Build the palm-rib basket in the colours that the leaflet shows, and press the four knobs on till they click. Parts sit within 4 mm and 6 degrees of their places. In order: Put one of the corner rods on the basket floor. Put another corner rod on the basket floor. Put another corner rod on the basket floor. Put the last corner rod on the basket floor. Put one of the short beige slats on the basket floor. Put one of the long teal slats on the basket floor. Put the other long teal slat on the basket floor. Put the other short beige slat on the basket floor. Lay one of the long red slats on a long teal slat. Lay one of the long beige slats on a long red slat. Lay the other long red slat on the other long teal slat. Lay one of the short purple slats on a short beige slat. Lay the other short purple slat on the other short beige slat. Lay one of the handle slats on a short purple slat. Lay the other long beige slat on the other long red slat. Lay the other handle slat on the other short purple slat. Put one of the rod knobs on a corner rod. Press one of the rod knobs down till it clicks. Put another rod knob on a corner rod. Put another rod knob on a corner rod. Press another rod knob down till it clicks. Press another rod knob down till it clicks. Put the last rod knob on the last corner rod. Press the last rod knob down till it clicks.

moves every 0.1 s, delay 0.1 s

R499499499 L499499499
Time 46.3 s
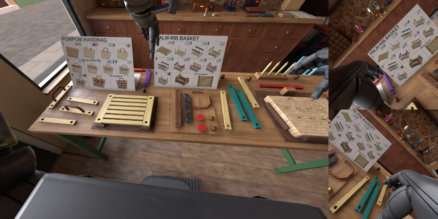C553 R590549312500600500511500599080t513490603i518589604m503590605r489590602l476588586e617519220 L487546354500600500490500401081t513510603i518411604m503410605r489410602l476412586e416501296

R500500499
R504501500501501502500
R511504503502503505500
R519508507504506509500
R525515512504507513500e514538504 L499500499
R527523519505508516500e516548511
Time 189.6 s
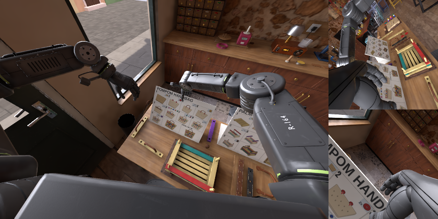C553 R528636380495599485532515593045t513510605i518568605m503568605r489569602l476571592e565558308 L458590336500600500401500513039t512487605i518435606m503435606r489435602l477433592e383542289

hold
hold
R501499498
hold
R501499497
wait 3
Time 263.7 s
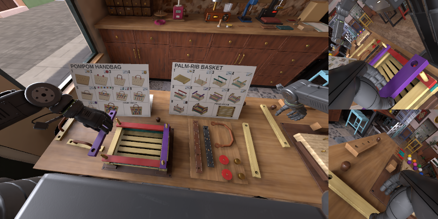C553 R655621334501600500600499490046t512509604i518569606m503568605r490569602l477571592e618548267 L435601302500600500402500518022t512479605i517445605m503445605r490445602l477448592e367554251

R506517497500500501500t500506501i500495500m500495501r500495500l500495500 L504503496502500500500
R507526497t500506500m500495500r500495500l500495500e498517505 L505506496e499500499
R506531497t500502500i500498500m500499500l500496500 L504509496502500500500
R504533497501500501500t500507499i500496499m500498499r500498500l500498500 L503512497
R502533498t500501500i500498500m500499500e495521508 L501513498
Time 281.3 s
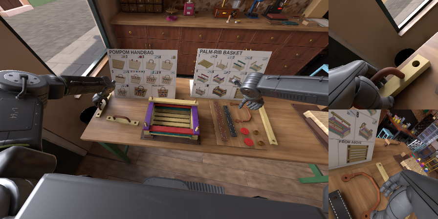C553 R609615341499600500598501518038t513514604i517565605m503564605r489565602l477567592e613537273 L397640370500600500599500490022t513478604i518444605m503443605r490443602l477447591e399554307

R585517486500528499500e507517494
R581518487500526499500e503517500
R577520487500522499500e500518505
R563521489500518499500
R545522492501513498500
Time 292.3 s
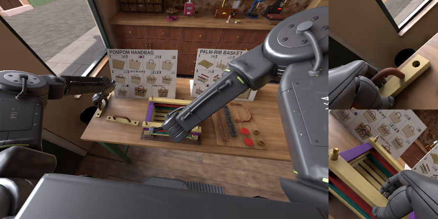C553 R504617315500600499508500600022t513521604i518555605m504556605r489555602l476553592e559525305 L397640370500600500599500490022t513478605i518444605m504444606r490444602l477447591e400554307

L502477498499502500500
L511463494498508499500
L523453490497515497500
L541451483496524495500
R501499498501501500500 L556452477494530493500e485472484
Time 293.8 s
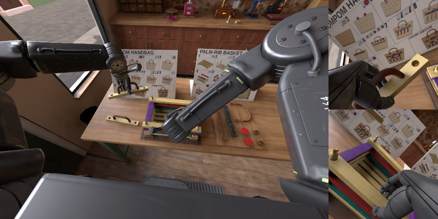C553 R504617315501600500509500600022t513521604i518555605m504556605r489555602l476553592e558525305 L458597357506594467519467408022t513478605i518444605m504444605r490444602l477447591e400532304

L575465517493537491500e551494529
L571470517494532492500e553497527
L557484513496524494500
L541497509497516495500
L523504504499509497500
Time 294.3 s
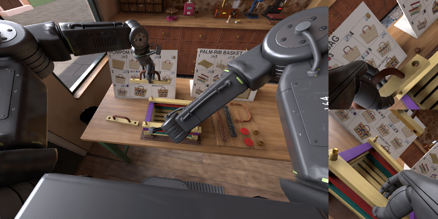C553 R504617315500600500509500600022t513521604i518555605m504556605r489555602l476553592e557525305 L483587363498591458477459412022t513478605i518444605m504444605r490444602l477447591e418531314

hold
hold
hold
hold
hold
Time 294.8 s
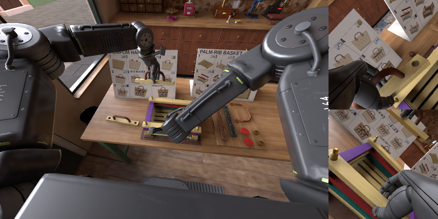C553 R504617315500600500509500600022t513521604i518555605m504556605r489555602l476553592e558525305 L485588364498591458473459413022t513478605i518444605m504444605r490444602l477447591e420532315

hold
L501499499
hold
Rt499511497
L501499499t499488497
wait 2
R500499499500499500500t500506499i500497500m500498500r500499500
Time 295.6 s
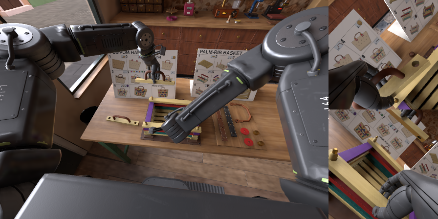C553 R504617315500600500509500600022t513521604i518555605m504556605r489556602l476553592e558525305 L486588364498591458473459413022t513478605i518444605m504444605r490444602l477447591e420532315

R500499500499499500500t501500500i500500501m500499500r500499500
R500498500t500499500i500501500m500501500r500501500l500501500
R500496499t500498500i500502500m500502500r500502500l500502500
R501487499500499500500t500498500i500502499m500503500r500503500l500503500
R503476500t500498500i500503500m500503500r500504500l500504500
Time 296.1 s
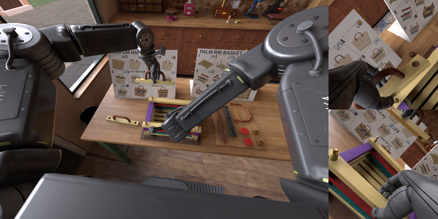C553 R504617315500600499508501600025t513519604i518557606m504557605r489556602l476554592e558525305 L486588364498591458473459413022t513478605i518444605m504444605r490444602l477447591e420532315

R516467507500496501500t500495500i500507500m500506500r500508500l500510500
R533464515500492500500l500511500e551471473
R553470526500487501500i499505500m500504500e575481464
R567480533500483500500m500502500e595505458 L504499497500501500500
R576488537500481501500e605531450 L513501492501506499500
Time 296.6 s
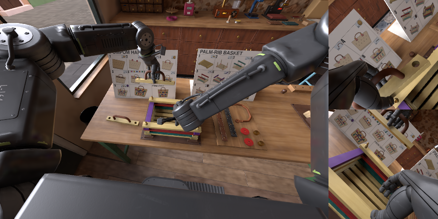C553 R515605321500600499498501600037t513514604i518564606m504564605r489565602l476566592e581516294 L486588364498591458473459413022t513478605i518444605m504444605r490444602l477447591e421532315

R581493539500479500500e599547444 L524502485503513497500
R583496540501478500500e584552440 L539504475506523495500
R583496540501477500500e563549444 L548505467508532493500
R582496539502478500500e544541453 L552506464509539491500
R581496539502479500500 L552506464510542490500
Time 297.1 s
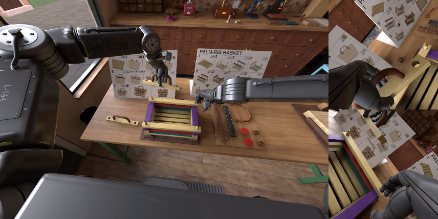C553 R547602337500600498468502595038t513514604i517565606m504564605r489565602l476567592e613535271 L498590356493594465448467421022t513478605i518444605m504444605r490444602l477447591e423534316

R578497539502481500500 L550506466510543489500
R572500536502483499500 L549507466510543489500
R555507528501487499500 L549507466510544489500e522521508
R536513518501491499500 L550507465511544489500e527522508
R518512509 L551508464511543489500e530522507
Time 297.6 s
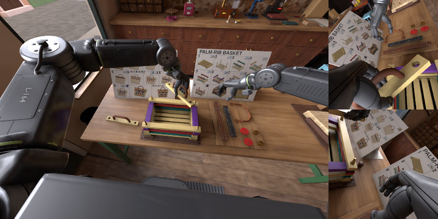C553 R576603352499600499447501585038t513514604i517565606m504564605r489565602l476567592e617542266 L518593343490598485408485463022t513478605i518444605m504444605r490444602l477447591e431541320

R507506503 L551511464510540489500e533525506
R501501500501499500500 L541517471508533491500
L529520479505524493500
L515516488503514496500
hold
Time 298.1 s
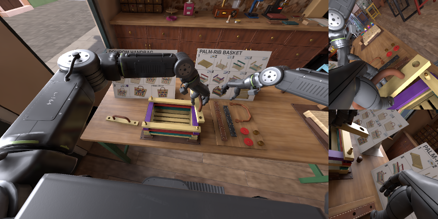C553 R579605354499600500444500583038t513514604i517565606m504564605r489565602l476567592e616543267 L535598332498600499400498508022t513478605i518444605m504444605r490444602l477447591e440548321

Lm500503499
L500500498
hold
hold
hold
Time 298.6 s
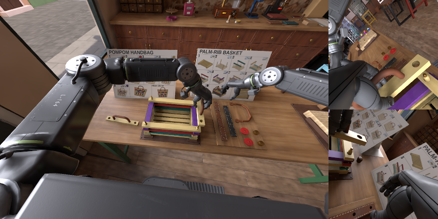C553 R579605354499600500444500583038t513514604i517565606m504564605r489565602l476567592e617543267 L537600331500600500401500513022t513478604i518444605m504443605r490443602l477447591e442551321

hold
R497499499 L497499499
hold
L497499499
hold
hold
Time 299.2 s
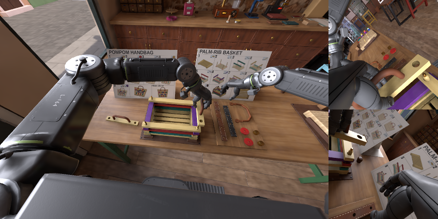C553 R578605354499600500444500583038t513514604i517565606m504564605r489565602l476567592e617543267 L537600331500600500401500513022t513478604i518444605m504443605r490443602l477447591e442551321

hold
L498504499
L498510498
L498515498
L498516498
L499515498
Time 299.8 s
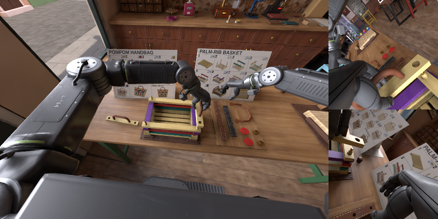C553 R578605354499600500444500583038t513514604i517565606m504564605r489565602l476567592e617543267 L537604331500600500401500513022t513478604i518444605m504443605r490443602l477447591e441553321

L499514498501501500500
L499513498
L499512499
L499508499
hold
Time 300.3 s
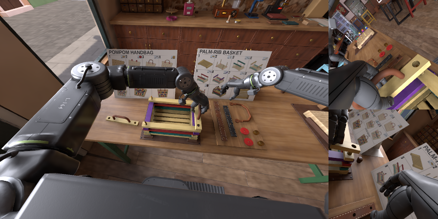C553 R578605354499600500444500583038t513514604i517565606m504564605r489565602l476567592e617543267 L537610331500600500401500514022t513478604i518444605m504443605r490443602l477447591e442556321

hold
hold
hold
L498503499500499499500
L498507499
L498509499
